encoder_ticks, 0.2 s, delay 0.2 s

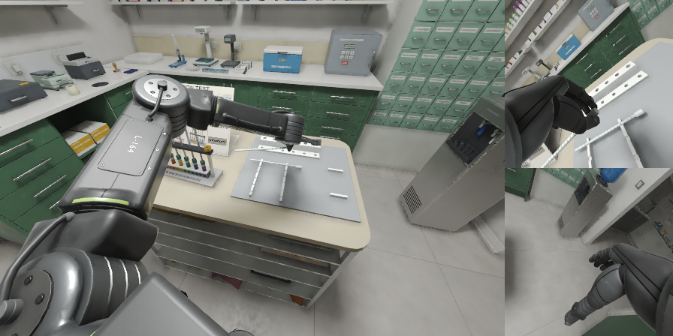R joints 5 124 5 134 83 -64 82, 415 -341 1111, 0 0 -100, 88 -48 0, 81, tips 13 -10 103, 18 89 104, 3 90 105, -11 90 102, -24 88 86. L joints 108 36 -120 92 49 -63 95, 661 214 1006, 23 7 -97, -90 -36 -24, 8, tips 13 -30 104, 19 -50 105, 5 -50 105, -8 -33 49, -17 -32 45. Torso joints 717. Base. Head 31 42. Camera 125 43 1394, 63 39 -67, 52 -85 0
2106,3455,2102,3567,2997,1317,2979,81,13,-10,103,18,89,104,3,90,105,-11,90,102,-24,88,86,3276,2463,683,3098,2604,1334,3129,8,13,-30,104,19,-50,105,5,-50,105,-8,-33,49,-17,-32,45,717,0,0,2048,2406,2524

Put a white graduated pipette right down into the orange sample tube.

2104,3456,2102,3567,2995,1318,2980,81,13,-10,103,18,89,104,3,90,105,-11,90,102,-24,88,86,3378,2703,728,3243,2594,1376,3129,0,14,-38,101,19,-46,104,5,-46,103,-8,-34,49,-16,-32,46,718,0,0,2048,2407,2524
